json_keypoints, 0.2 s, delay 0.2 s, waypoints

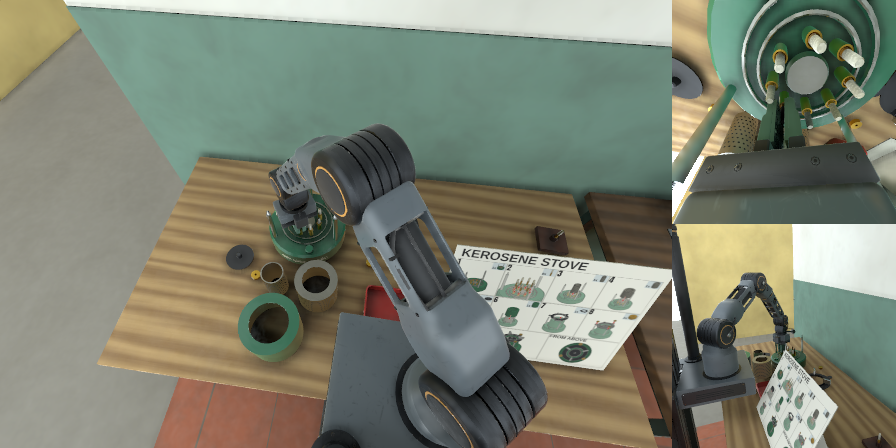R 423 348 106, -1 -1 -100, 57 -82 0, 6. Base. Head 9 58. Camera 8 178 820, 52 8 -85, 16 -99 0
{"arm": {"points": [423.5, 348.6, 226.2, 415.2, 358.5, 106.1, 430.2, 336.9, 106.2]}, "base": [0.0, 0.0, 0.000], "head": [0.160, 1.019]}

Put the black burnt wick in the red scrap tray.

{"arm": {"points": [423.5, 348.5, 234.1, 416.8, 356.2, 114.1, 428.7, 339.2, 114.2]}, "base": [0.3, 0.0, 0.000], "head": [0.167, 1.011]}
